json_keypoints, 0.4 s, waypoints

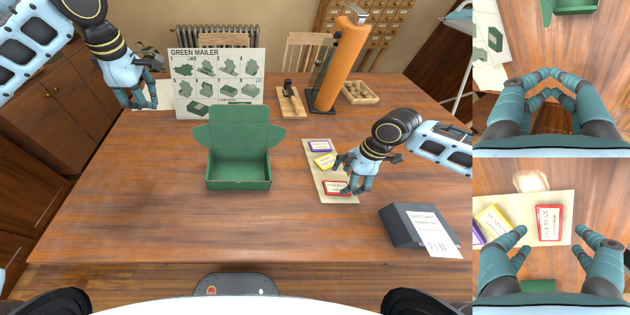R 416 -347 83, 0 0 -100, -100 6 0, 70, tips 19 -43 131, 19 43 131, -19 43 131, -19 -43 131. L 510 230 298, 21 0 -98, -98 3 -21, 0, tips 19 4 131, 19 -8 131, -19 -6 131, -19 7 131. Base. Head 0 52. Camera 129 0 559, 62 0 -79, 0 -100 0
{"right": {"points": [415.5, -347.1, 202.7, 460.9, -349.5, 82.9, 371.0, -344.3, 82.5], "thumb": [18.6, -43.2, 130.8], "index": [18.6, 43.1, 131.0], "middle": [-18.6, 42.8, 131.4], "ring": [-18.6, -43.0, 131.4]}, "left": {"points": [485.0, 230.6, 414.9, 500.5, 230.5, 295.5, 520.0, 229.9, 299.7], "thumb": [18.6, 4.3, 131.1], "index": [18.6, -8.4, 131.2], "middle": [-18.6, -6.0, 130.8], "ring": [-18.6, 7.0, 130.5]}, "base": [0.0, 0.0, 0.000], "head": [0.001, 0.902]}

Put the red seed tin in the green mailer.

{"right": {"points": [418.6, -349.7, 158.2, 464.4, -352.1, 38.3, 373.7, -346.9, 38.0], "thumb": [18.7, -43.6, 131.3], "index": [18.6, 43.6, 131.2], "middle": [-18.6, 43.2, 131.4], "ring": [-18.6, -43.3, 131.4]}, "left": {"points": [485.0, 230.7, 414.9, 500.4, 230.6, 295.5, 520.0, 230.0, 299.7], "thumb": [18.6, 1.8, 130.0], "index": [18.6, -2.8, 128.8], "middle": [-18.6, -1.7, 128.6], "ring": [-18.6, 2.5, 128.3]}, "base": [-0.2, 0.3, 0.000]}
